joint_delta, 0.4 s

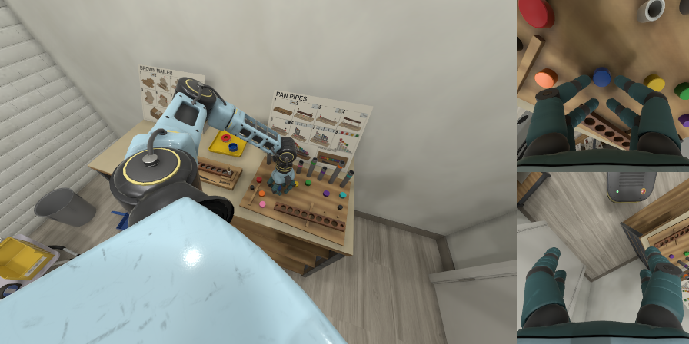R joints -12 123 35 120 127 -90 -46, 365 -263 406, 0 0 -100, 0 100 0, 112, tips 19 -66 131, 19 66 131, -19 66 131, -19 -66 131. L joints 82 64 -117 102 -99 55 24, 411 306 34, -2 -6 -100, 96 -29 0, 31, tips 19 23 131, 19 -25 131, -19 -14 128, -19 13 128. Torso joints 730. Base. Head 52 53. Camera 99 59 663, 37 48 -80, 79 -61 0

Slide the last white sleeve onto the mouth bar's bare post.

R499500500499500500500500 L568499480467491544324503t500502500i500499500m500489503r500512503 B500500500 E499500
